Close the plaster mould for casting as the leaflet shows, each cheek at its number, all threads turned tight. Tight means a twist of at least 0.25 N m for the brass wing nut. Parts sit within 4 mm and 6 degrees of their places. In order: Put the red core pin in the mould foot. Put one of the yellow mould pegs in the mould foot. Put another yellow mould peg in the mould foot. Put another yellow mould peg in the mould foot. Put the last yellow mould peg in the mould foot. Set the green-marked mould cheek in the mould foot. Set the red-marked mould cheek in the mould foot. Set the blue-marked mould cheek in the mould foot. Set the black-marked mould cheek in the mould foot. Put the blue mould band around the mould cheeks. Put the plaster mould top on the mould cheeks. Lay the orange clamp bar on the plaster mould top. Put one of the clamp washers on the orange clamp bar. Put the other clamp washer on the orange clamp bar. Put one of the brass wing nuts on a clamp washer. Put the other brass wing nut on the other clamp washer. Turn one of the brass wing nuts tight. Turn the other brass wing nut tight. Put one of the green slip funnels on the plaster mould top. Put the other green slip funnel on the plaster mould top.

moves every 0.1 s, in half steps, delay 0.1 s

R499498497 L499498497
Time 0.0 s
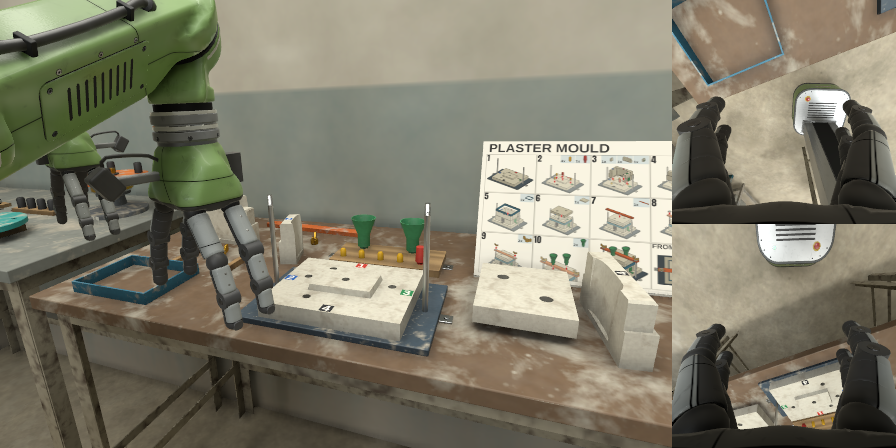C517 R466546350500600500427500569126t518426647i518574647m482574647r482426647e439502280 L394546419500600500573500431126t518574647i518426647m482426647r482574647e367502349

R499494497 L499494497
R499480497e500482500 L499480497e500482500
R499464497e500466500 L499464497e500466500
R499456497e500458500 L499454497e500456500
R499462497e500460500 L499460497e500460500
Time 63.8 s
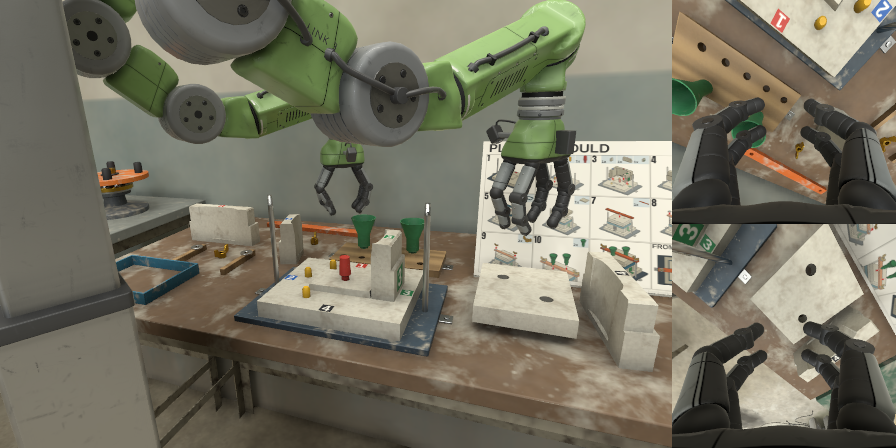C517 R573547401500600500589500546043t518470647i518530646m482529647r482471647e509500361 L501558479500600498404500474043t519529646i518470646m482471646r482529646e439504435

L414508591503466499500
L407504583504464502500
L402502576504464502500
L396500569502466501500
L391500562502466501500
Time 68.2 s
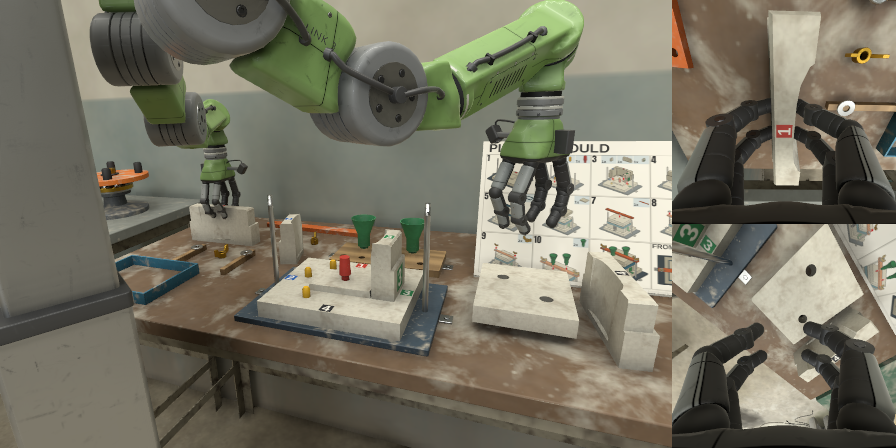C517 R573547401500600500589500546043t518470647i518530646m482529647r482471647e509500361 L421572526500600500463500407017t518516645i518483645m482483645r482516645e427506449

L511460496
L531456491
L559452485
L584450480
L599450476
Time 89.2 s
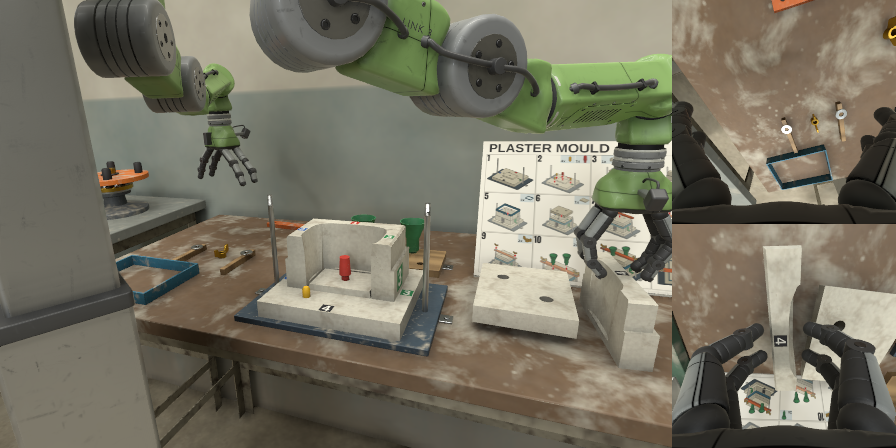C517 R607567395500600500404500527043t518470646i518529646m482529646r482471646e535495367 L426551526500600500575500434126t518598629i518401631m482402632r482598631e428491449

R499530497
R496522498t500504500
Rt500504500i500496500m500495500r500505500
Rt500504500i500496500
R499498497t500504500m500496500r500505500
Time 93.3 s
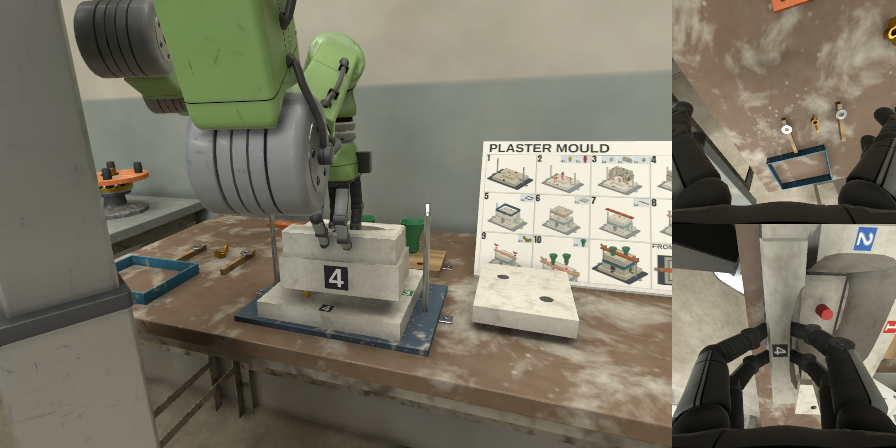C517 R499553408501600500535500594016t519479645i518511646m482511646r482478646e487511335 L426551526500600500575500434126t518598629i518401631m482402632r482598631e428491449

R487498507
hold
hold
hold
R504504500495498497500
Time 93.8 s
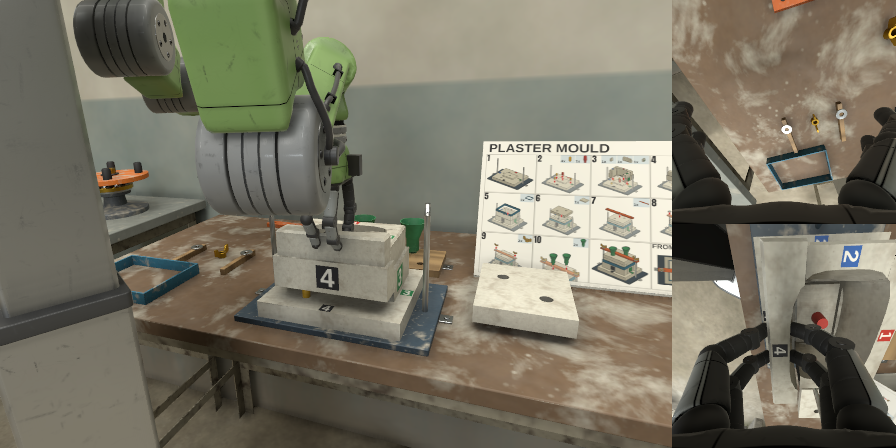C517 R498554410500600500537500593016t519479645i518511646m482511646r482478646e487511336 L426551526500600500575500434126t518598629i518401631m482402632r482598631e428491449

R508510502492498494500
R506512501495500493500
R503514499496500496500
R500520496t499532483i501457468m501455464r501547469
R498528495
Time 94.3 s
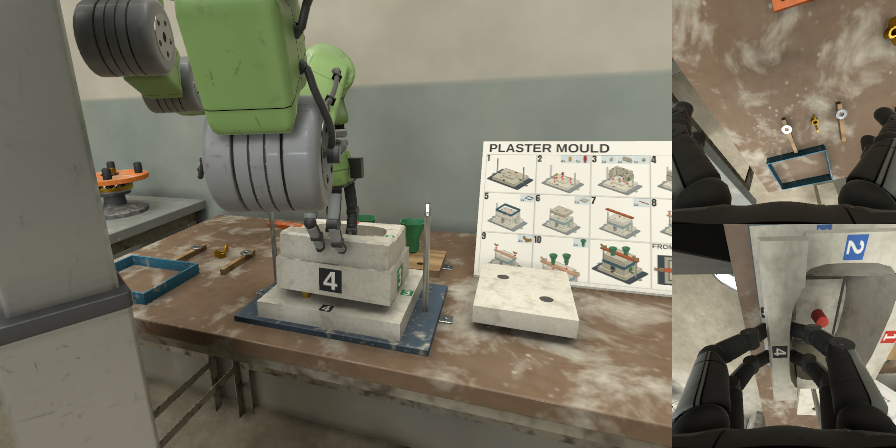C517 R500556410503600496536502593016t518479644i518511645m482511646r482478646e488511339 L426551526500600500575500434126t518598629i518401631m482402632r482598631e428491449

R497534496
R496538496
R502518496
R505512494t501533483m500456466r500547470
hold
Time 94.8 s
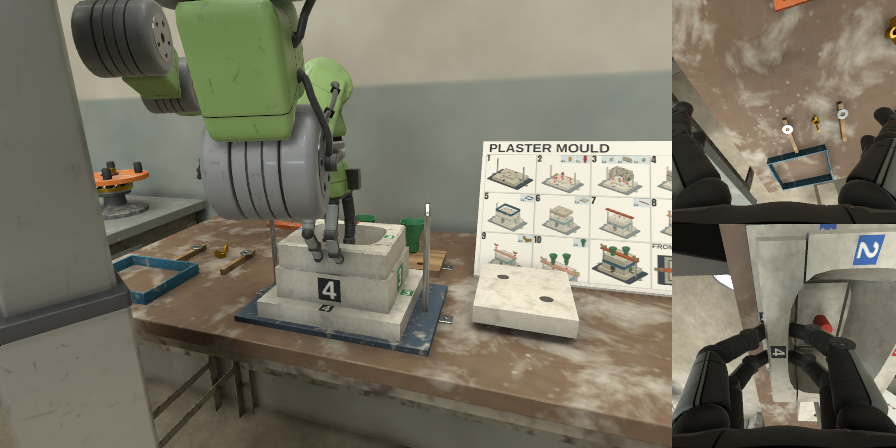C517 R498560411503600496537502593016t518478645i518510644m482510645r482478646e488513338 L426551526500600500575500434126t518598629i518401631m482402632r482598631e428491449

hold
R505502494
R505490494
R507480495
R505472494
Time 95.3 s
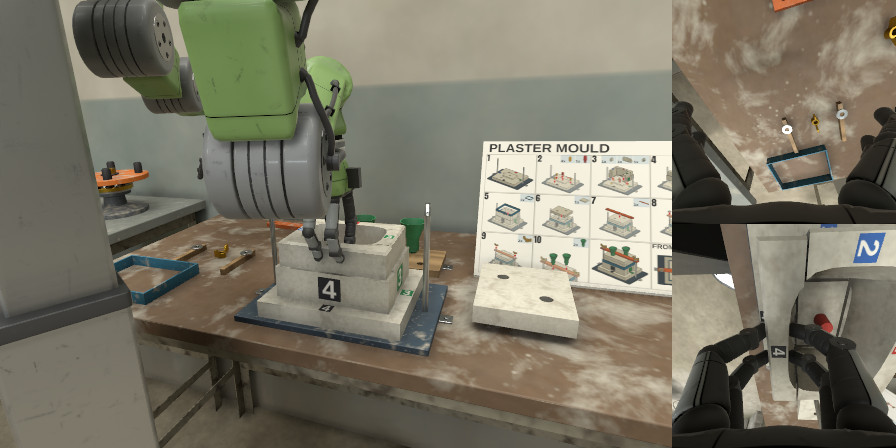C517 R499558411503600496537503593016t519478645i518511644m482510646r482478646e488512338 L426551526500600500575500434126t518598629i518401631m482402632r482598631e428491449

R502472492497498496500
R498478490495498493500
R497488492
hold
R499496497i500457468m500456465
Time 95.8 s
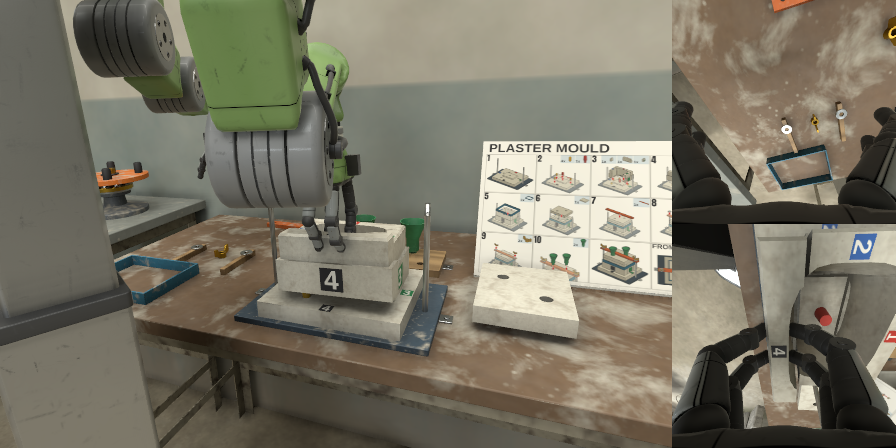C517 R499555409506600494536504593016t519478645i518511644m482510646r482478646e488510339 L426551526500600500575500434126t518598629i518401631m482402632r482598631e428491449

R499496497498500499500
hold
hold
hold
hold
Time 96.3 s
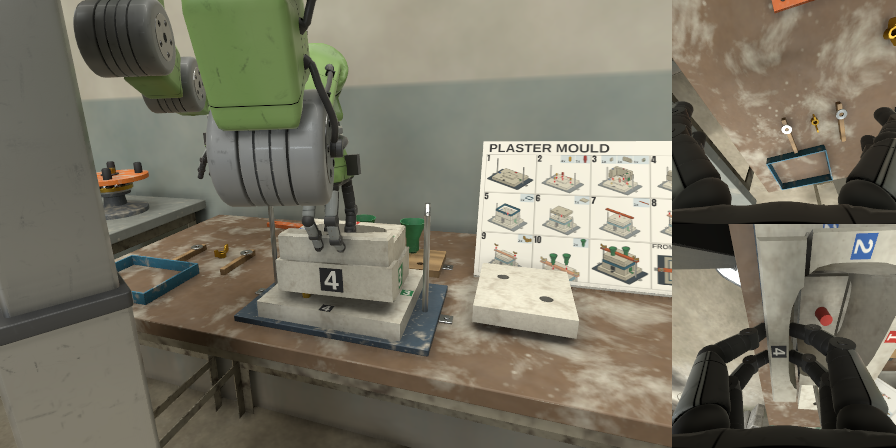C517 R499555409506600493536504593016t519478645i518511644m482510646r482478646e488510339 L426551526500600500575500434126t518598629i518401631m482402632r482598631e428491449

R499498497
hold
R499498497
hold
R500498496499498497500
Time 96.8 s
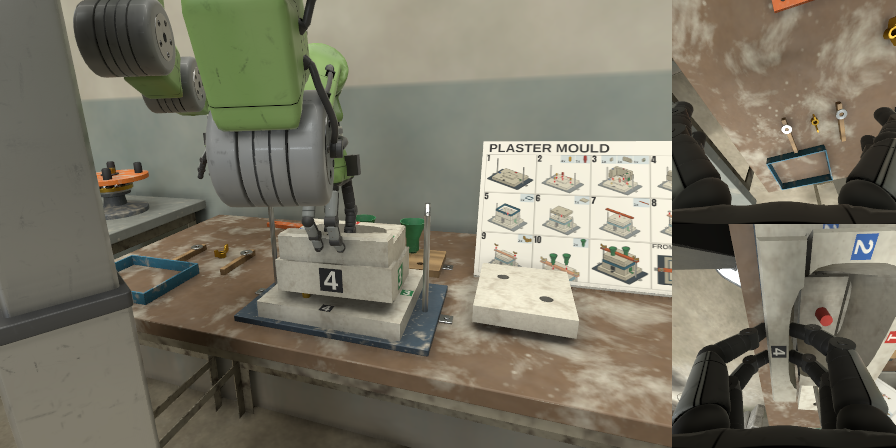C517 R499555409506600493536504593016t519478645i518511644m482510646r482478646e488510339 L426551526500600500575500434126t518598629i518401631m482402632r482598631e428491449

hold
R497498501500500500500
R492498507505500503500
R492504507
R496512504
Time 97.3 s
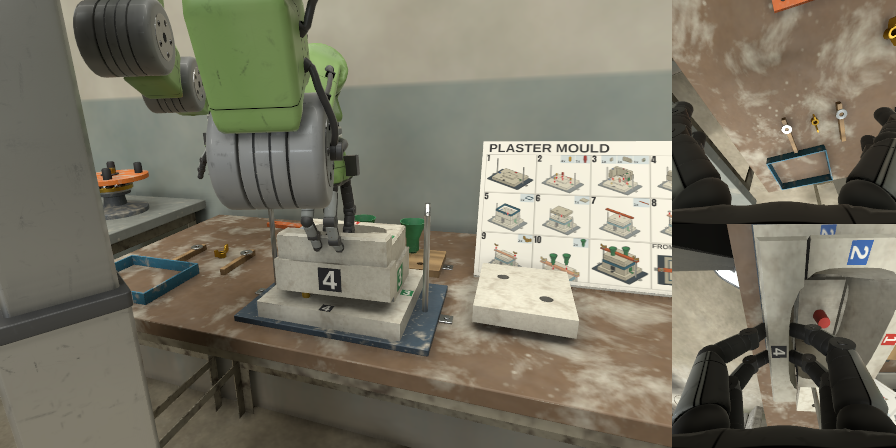C517 R498555411505600496535502594016t519478645i518511644m482510646r482478646e488511339 L426551526500600500575500434126t518598629i518401631m482402632r482598631e428491449

R500518500
R497528496500500500500
R497532496
hold
hold
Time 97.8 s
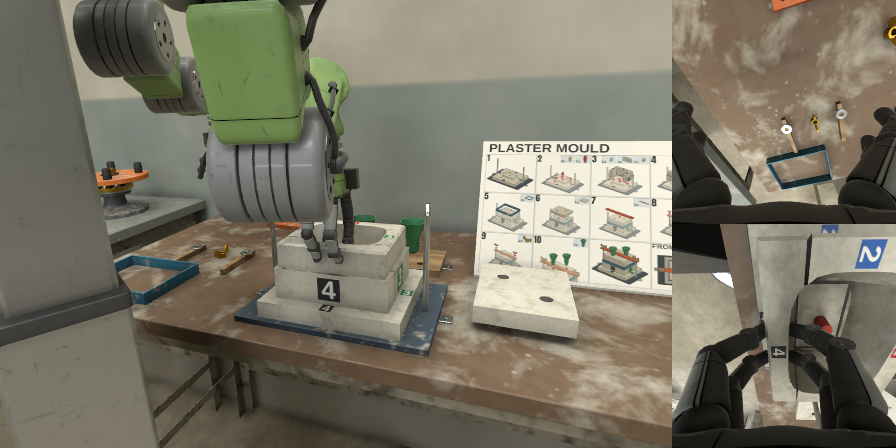C517 R498560411504600496535502594016t519478645i518510644m482510646r482478646e488513338 L426551526500600500575500434126t518598629i518401631m482402632r482598631e428491449

R499500497
hold
R499504497t500518493i500475487m500474486r500527488
Rt500499500i500499500m500499500r500501500
Ri500501500m500501500r500499500
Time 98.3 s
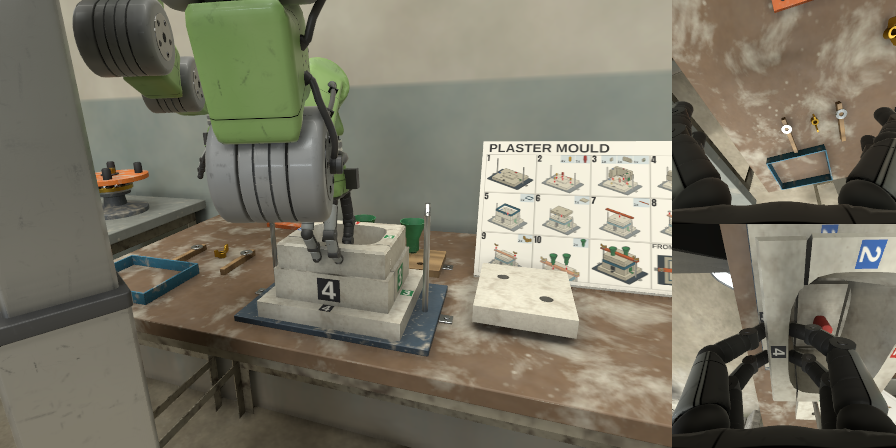C517 R498560411505600497535502594018t519477645i518511645m482511646r482476646e488513338 L426551526500600500575500434126t518598629i518401631m482402632r482598631e428491449

Rt500499500i500501500m500501500
Rt500499500i500501500m500502500r500499500
Rt500498500i500502500m500502500r500499500
Rt500497500i500503500m500503500r500498500
Rt500498500
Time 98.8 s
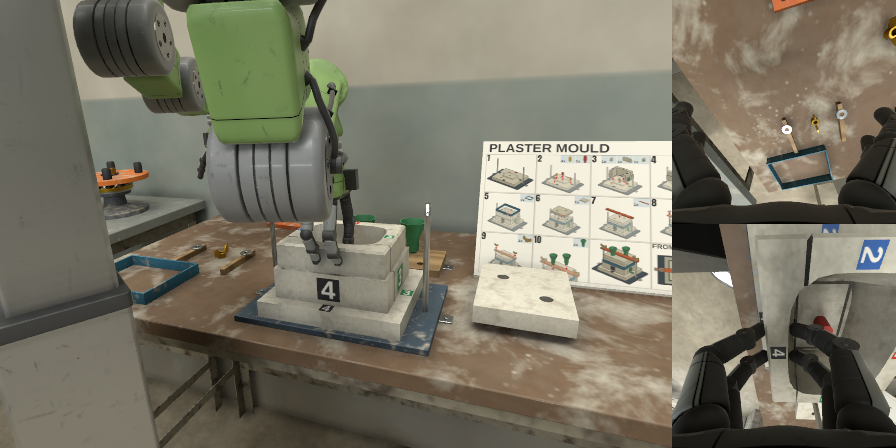C517 R498560411505600496535502594025t519473645i518514645m482514646r482474647e488513338 L426551526500600500575500434126t518598629i518401631m482402632r482598631e428491449

Rt500500501i500504500m500504500r500499500
Ri500509501m500509500r500501500
R499492497t500501501i500509501m500510500r500501500 L492502494500504500500
R499478497i500507501 L479512487500510500500
R499468497i500504501 L462522478500520500500
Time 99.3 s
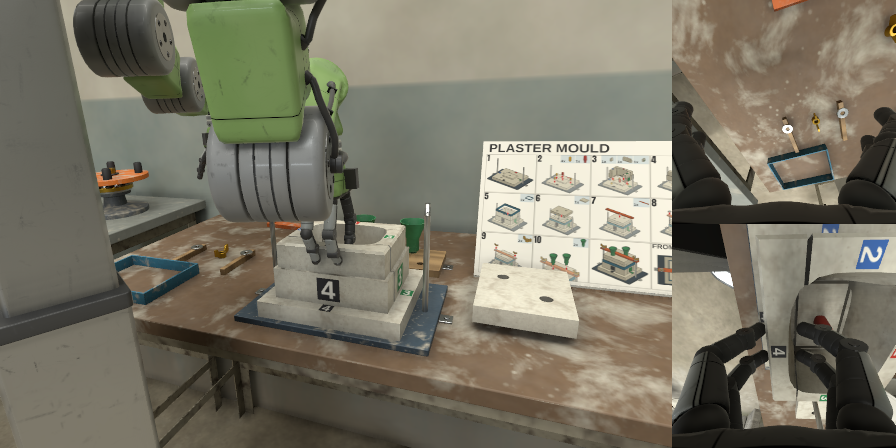C517 R498558411505600496535502594034t519473646i518524646m482524646r482474647e488513338 L424552525500600500572500431126t518598629i518401631m482402632r482598631e428492448

R499464497m500502500 L445532470500528500500
R505464503500502500500 L431538459500536500500
R515468505500504500500i500501500 L423546444500542500500
R533478514502508501500 L426546429502546501500
R555488528502514501500 L438544415502548501500
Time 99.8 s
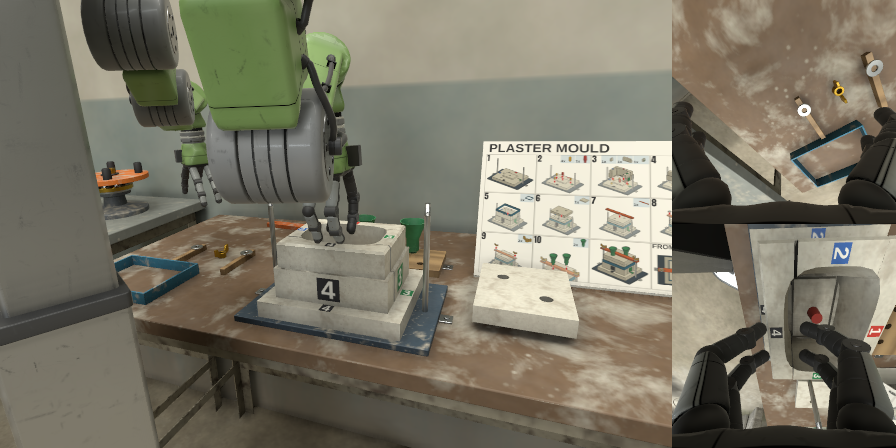C517 R501550413504600496538502593036t519474646i518526646m482526646r482474647e488509341 L407563513501600500546500411126t518598629i518401631m482402632r482598631e426498439

R579494539502520501500 L453540402500548500500
R597496547502524501500 L465536395499548502500
R609494550502526501500 L473532393499546502500
R614488550502526501500 L476532392499546502500
R615488542504524500500 L474534391499546502500
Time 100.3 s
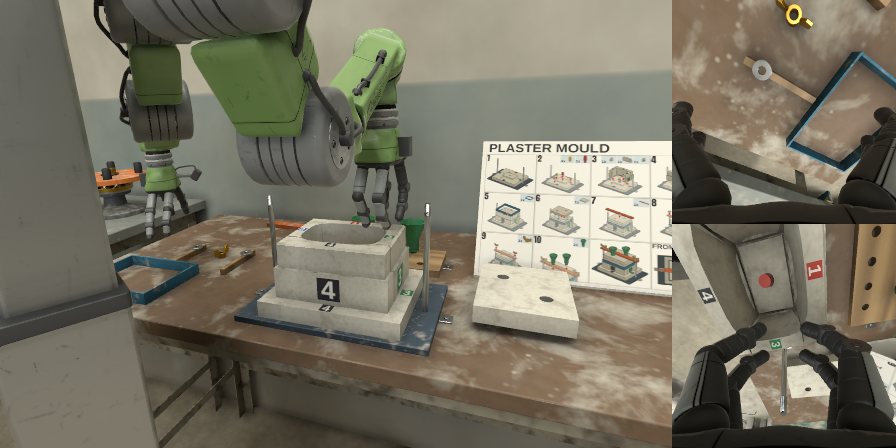C517 R526549425501600497557502582037t519474646i518526646m482526646r482474647e494509360 L397572487501600500505500400126t518598629i518401631m482402632r482598631e433502419

R618492532504524500500 L473534393500546500500
R619498517503522499500e553476547 L474532400500544500500e553520466
R621502500503522499500 L476528414499538502500e548520479
R613506489503520499500e530492515 L482520433497530501500e538512492
R598506487504516497500 L487514451497522501500
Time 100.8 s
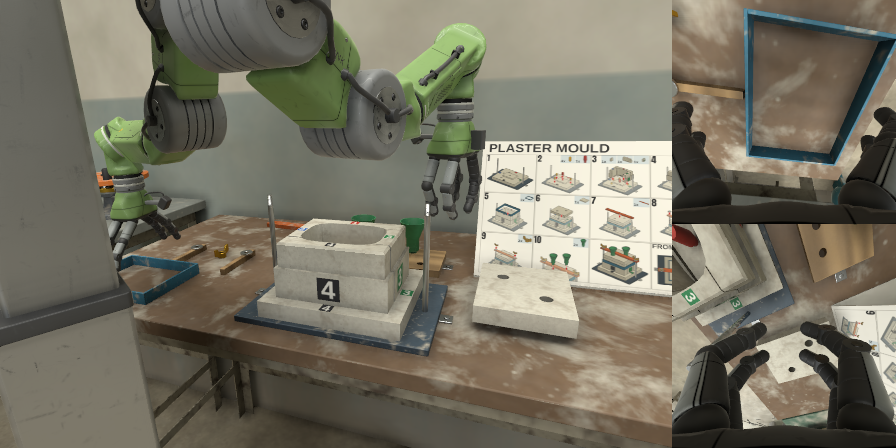C517 R557549428500600499572501569037t519474646i518526646m482526646r482474647e509505372 L391580463501600501469501405126t518598629i518401631m482402632r482598631e446505411

R577504489503512499500 L490510470499514502500
R555504492501510498500
R531502496501506498500
hold
R501498498
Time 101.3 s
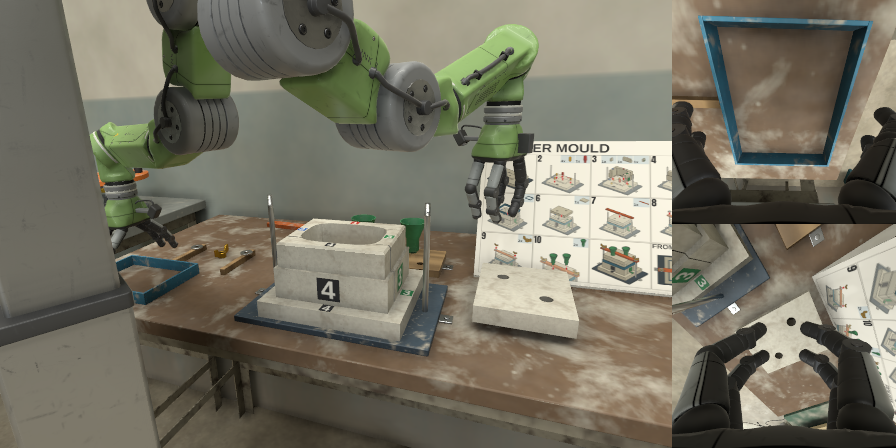C517 R570550426500600500577501564037t519474646i518526646m482526646r482474647e516503374 L390581459500600500463500407126t518598629i518401631m482402632r482598631e448506411

hold
hold
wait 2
R497498501
L498500499
R497498501
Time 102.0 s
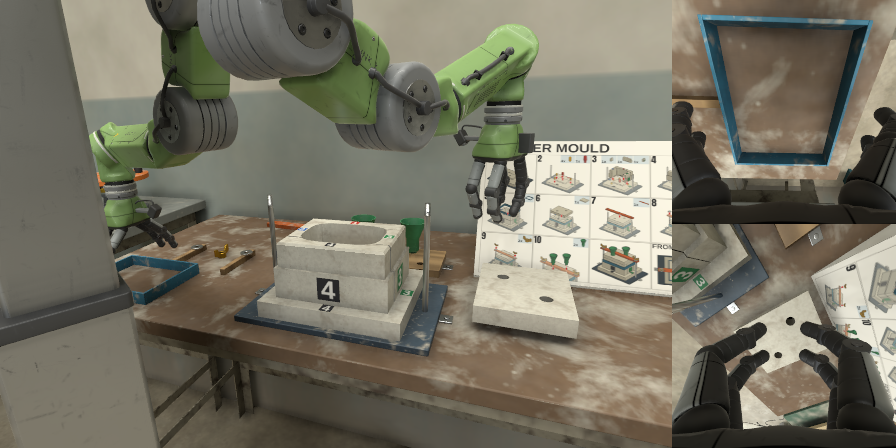C517 R570550427500600500577500564037t519474646i518526646m482526646r482474647e516503375 L390581459500600500463500407126t518598629i518401631m482402632r482598631e448506411

hold
hold
L498516499
L498532499t500497503i500503502m500503502r500497502
L498536499t500492508i500509506m500509506r500491506
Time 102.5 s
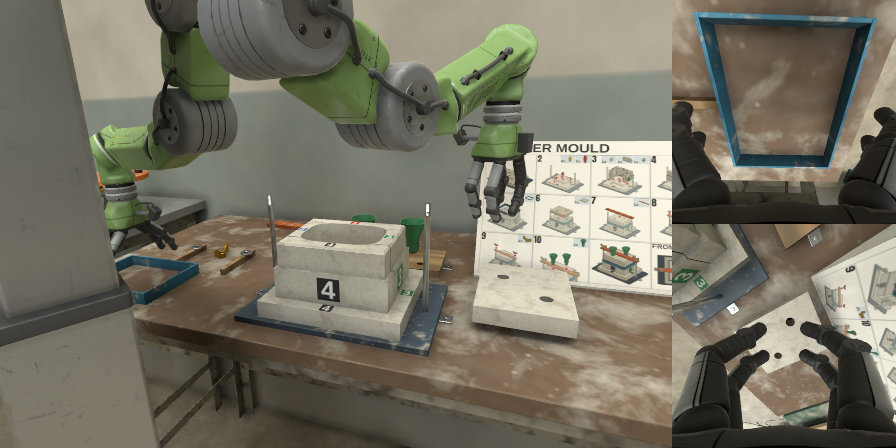C517 R570550427500600500577500564037t519474646i518526646m482526646r482474647e516503375 L390585459500600500463500407126t518597630i518401631m482403632r482598632e448507412

L498532499t500489509i500513508m500513508r500487508
L498520499t500488509i500511507m500511507r500489507
L498506499500500500500t500494504i500508505r500493505
Lt500501499m500501500r500499500
R498498499 Lt500494503i500510505m500510505r500490505
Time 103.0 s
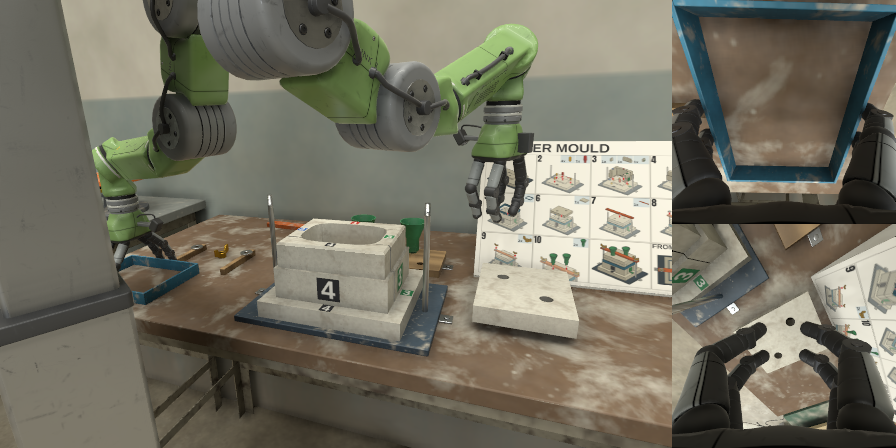C517 R570550427500600500577500564037t519474646i518526646m482526646r482474647e516503375 L390589459500600501463501407126t518588638i518410637m482411637r482588638e447508412

Rt500499500i500501500m500501500r500499500 Lt500479508i500532511m500533511r500468511
Rt500488502i500512502m500512502r500488502 Lt500464511i500554512m500555512r500445512
Rt500463501i500537501m500537501r500463501 Lt500460510i500562510m500563510r500438509
Rt500442491i500558492m500558492r500440491 Li500562510m500563510r500439509
Rt500443480i500560481m500560481r500439480 Lm500564510
Rt499463481i500542480m500542480r500459480 Lm500563510
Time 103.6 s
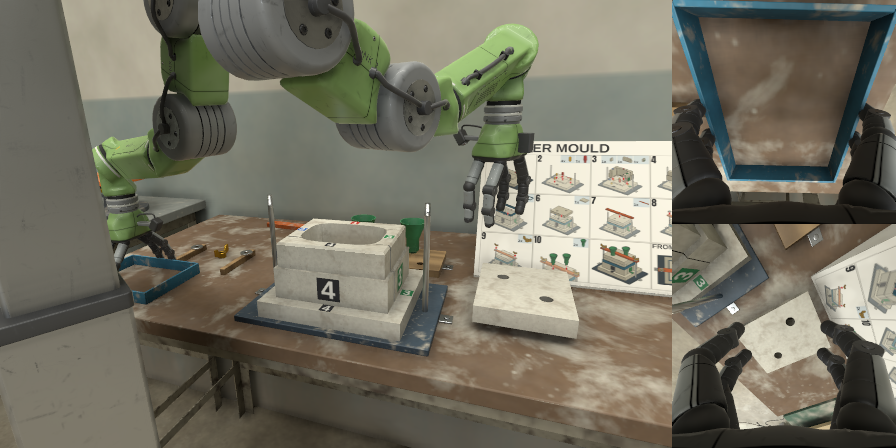C517 R570550427500600500577500564126t519425644i518572646m482572646r482427646e516503375 L390588460500600501463501407126t518583640i518413638m482413638r482584639e447508412

Rt499483488
Rt500493494
Rt500495494
hold
L499504497t500465509i500557511m500559511r500446510
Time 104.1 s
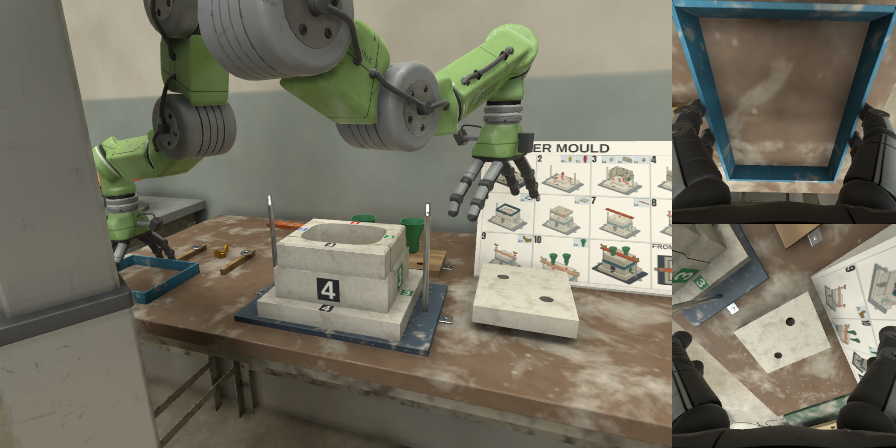C517 R570550427500600500577500564126t518400628i518602629m482602629r482399629e516503375 L390588460501600501463501407126t518583640i518413638m482413638r482584639e447508412

L499490497t500467509i500554511m500556511r500449510
L500474500t500468509i500552512m500554512r500451510
L501456521t500470509i500550512m500553512r500453511
L507450544t500471509i500548512m500551512r500455511
L513450576t500471509i500546512m500549512r500456511
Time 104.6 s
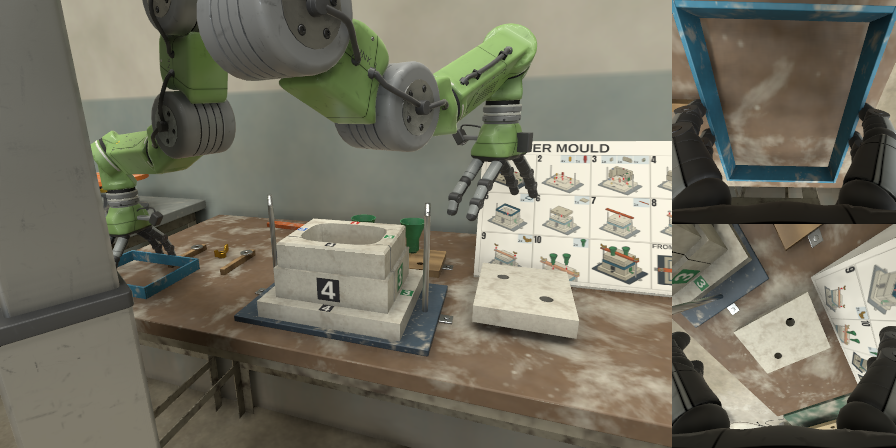C517 R570549427500600500577500564126t518399627i518602629m482602629r482399629e516503375 L390583462500600499463500407126t518584640i518413638m482413638r482585639e445506411

L518458598t500472509i500544512m500548512r500457511
L523468615t500473509i500543512m500547512r500458511
L528478617
L535482618t500471509i500545512m500549512r500456511
L543484615t500468509i500550511m500554511r500451510
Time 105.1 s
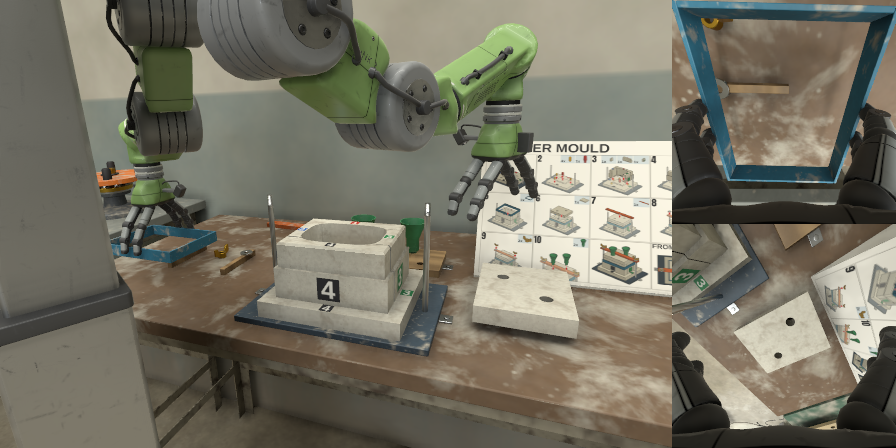C517 R570549427500600500577500564126t518399627i518602629m482602629r482399629e516503375 L397576489500600499464499407126t518585640i518413638m482413638r482585639e431507423

L555486608t500464510i500555511m500559511r500446510
L571486596t500462510i500559511m500563510r500442510
L589486576t500461510i500560510m500564509r500441509
L605486553
L614486526i500558510m500563509r500442509
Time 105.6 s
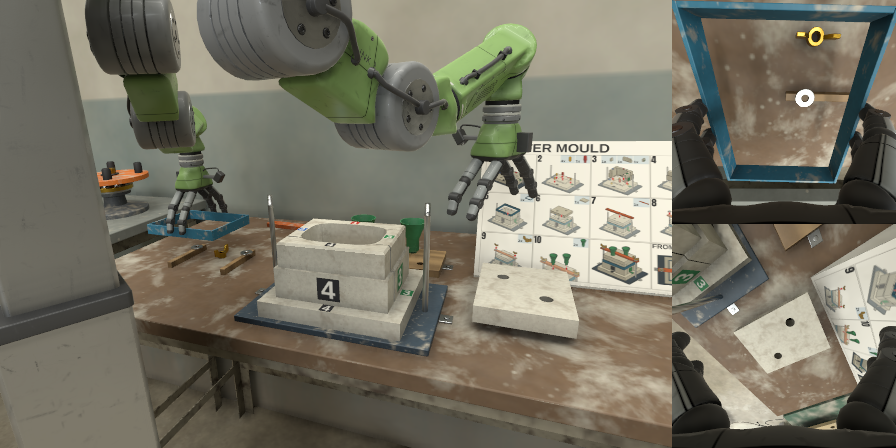C517 R570549427500600500577500564126t518399627i518602629m482602629r482399629e516503375 L415574514500600499464499407126t518584640i518414638m482414638r482585639e427505438

L620484506t500463510i500557511m500562510r500443510
L621480491t500465509i500554511m500559510r500447510
L621476482t500467509i500551511m500556511r500450510
L620474475t500469509i500548511m500553511r500452510
L617470472t500470509i500546511m500552511r500454511
